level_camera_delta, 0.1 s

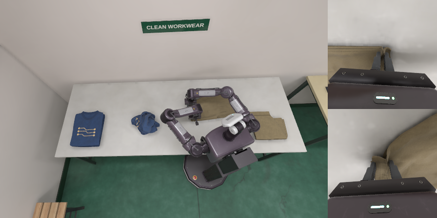R 197 1538 769, 6 99 -9, 100 -6 3, 36. L 217 1530 634, 0 99 12, -100 0 -3, 8. Base. Camera 1554, -4 90 44, 100 4 0

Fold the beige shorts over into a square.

R504503500500500500496 L500500500500500500496 B500500500
